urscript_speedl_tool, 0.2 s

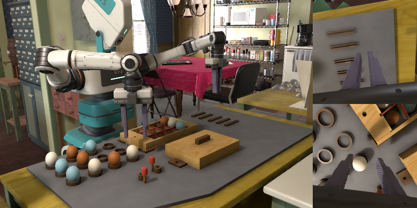R -88 397 1058, 0 100 0, 100 0 -5, 56. L 291 356 1538, 0 100 0, 74 0 67, 16. Base. Camera 494, -1 26 96, 100 3 0

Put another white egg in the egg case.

speedl(in_tool([-0.107, -0.034, 0.038, 0.00, 0.00, 0.00]), a=5) # right
rq_move(144) # right
speedl(in_tool([0.000, 0.000, 0.000, 0.00, 0.00, 0.00]), a=5) # left
rq_move(224) # left
set_base([0.000, 0.000, 0.00])
